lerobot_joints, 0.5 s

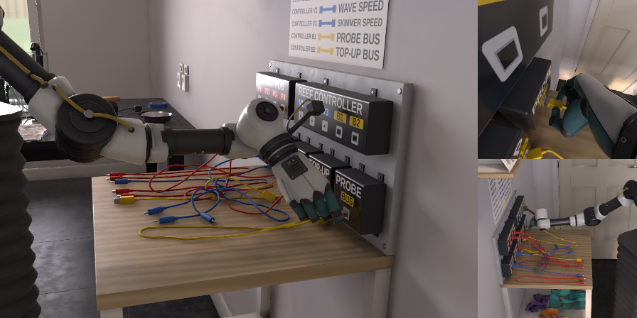R joints 25 41 56 -8 -72 121, 441 -715 47, 42 -28 -86, -55 -84 0, 4, tips 18 33 107, 19 59 109, 6 45 63, -10 43 56, -22 42 51. Torso joints 365. Base. Camera -252 -1156 373, 69 68 -26, 70 -71 1
{"j1.pos": 24.9, "j2.pos": 40.6, "j3.pos": 56.5, "j4.pos": -8.5, "j5.pos": -72.3, "j6.pos": 121.3, "grip.pos": 4, "thumb_x.pos": 17.9, "thumb_y.pos": 32.7, "thumb_z.pos": 106.8, "index_x.pos": 18.5, "index_y.pos": 58.8, "index_z.pos": 108.7, "middle_x.pos": 6.2, "middle_y.pos": 44.6, "middle_z.pos": 62.7, "ring_x.pos": -9.9, "ring_y.pos": 43.3, "ring_z.pos": 55.5, "little_x.pos": -21.7, "little_y.pos": 41.6, "little_z.pos": 50.5, "t1.pos": 364.9, "forward.pos": 0.0, "left.pos": 0.0, "turn_left.pos": 0.0}

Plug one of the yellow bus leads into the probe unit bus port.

{"j1.pos": 29.4, "j2.pos": 39.6, "j3.pos": 50.3, "j4.pos": -10.3, "j5.pos": -68.0, "j6.pos": 118.8, "grip.pos": 0, "thumb_x.pos": 21.9, "thumb_y.pos": 58.7, "thumb_z.pos": 88.8, "index_x.pos": 24.4, "index_y.pos": 33.9, "index_z.pos": 90.6, "middle_x.pos": 6.2, "middle_y.pos": 44.3, "middle_z.pos": 62.8, "ring_x.pos": -10.0, "ring_y.pos": 43.5, "ring_z.pos": 55.3, "little_x.pos": -21.0, "little_y.pos": 40.7, "little_z.pos": 51.3, "t1.pos": 365.0, "forward.pos": 0.1, "left.pos": 0.0, "turn_left.pos": 0.0}
